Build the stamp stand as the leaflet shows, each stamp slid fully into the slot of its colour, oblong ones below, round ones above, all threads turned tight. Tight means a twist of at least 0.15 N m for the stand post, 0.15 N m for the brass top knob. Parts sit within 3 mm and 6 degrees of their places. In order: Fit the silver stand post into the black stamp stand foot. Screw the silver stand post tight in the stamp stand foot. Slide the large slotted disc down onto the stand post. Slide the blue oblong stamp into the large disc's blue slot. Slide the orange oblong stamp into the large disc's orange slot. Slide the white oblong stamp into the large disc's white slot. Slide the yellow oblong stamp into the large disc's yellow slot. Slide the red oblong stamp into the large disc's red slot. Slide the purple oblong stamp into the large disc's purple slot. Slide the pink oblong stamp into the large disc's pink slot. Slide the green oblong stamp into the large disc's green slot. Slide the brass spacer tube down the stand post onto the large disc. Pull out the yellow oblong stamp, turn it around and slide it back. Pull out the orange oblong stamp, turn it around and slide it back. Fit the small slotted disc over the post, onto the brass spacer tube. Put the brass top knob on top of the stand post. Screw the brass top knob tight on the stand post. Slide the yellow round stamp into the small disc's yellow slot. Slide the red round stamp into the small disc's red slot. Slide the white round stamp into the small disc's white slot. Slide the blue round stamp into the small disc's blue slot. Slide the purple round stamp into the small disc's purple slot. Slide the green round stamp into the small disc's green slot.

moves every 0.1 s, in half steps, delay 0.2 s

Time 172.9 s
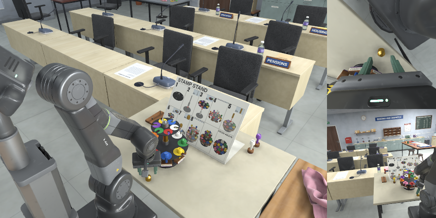C533 R483699434497597524401500489053e443567384

R500516500
R499532502
R499540502
R500536500
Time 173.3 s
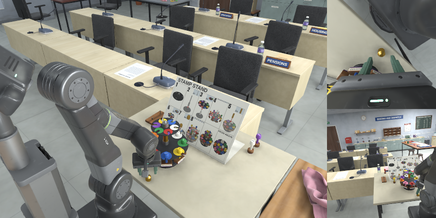C533 R483701434497597524401500489053e447566389

R500522500
hold
hold
R500500500500500500460
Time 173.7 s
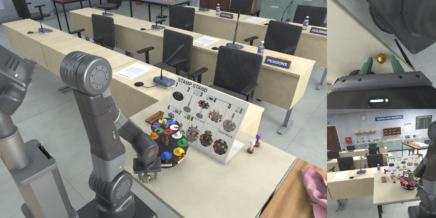C533 R483707434497597524401500489053e453565399

R500500500500500500460
R500500500500500500460
R500500500
R500500500500500500460
